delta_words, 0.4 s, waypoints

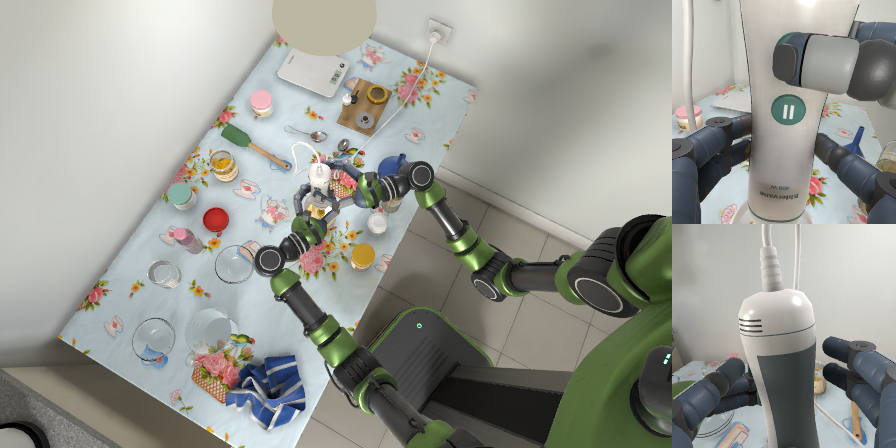R -2 956 420, -97 0 24, 24 0 97, 61, tips 0 -40 145, 12 38 146, -12 38 146. L -10 1023 417, 24 14 96, 97 0 -24, 41, tips 0 29 144, 12 -28 146, -12 -30 146. Base. Camera 1264, 3 95 30, 100 -3 0

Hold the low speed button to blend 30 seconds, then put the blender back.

R right 0 close 10t500505500i500495500m500495500 L up 1 close 15t500465484i500528490m500530490
